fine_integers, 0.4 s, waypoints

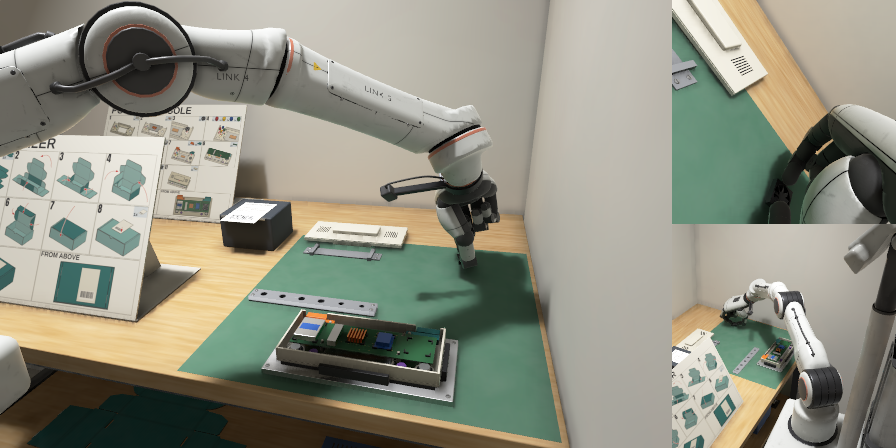R 637 -630 818, 5 -28 -96, 100 9 2, 10, tips 24 44 155, 25 88 157, 9 63 90, -14 59 81, -31 59 73. Base. Camera -175 -573 1199, 91 21 -36, 21 -98 -4
63737,-63044,81765,19604,21434,-2574,1042,2448,4361,15476,2481,8783,15678,888,6283,9042,-1390,5871,8057,-3097,5885,7317,0,0,0

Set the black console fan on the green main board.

58425,-62163,84765,19640,21463,-2464,0,2524,5070,15235,2586,8066,15374,889,6378,8985,-1432,6152,7912,-3067,5924,7235,-3,-8,0
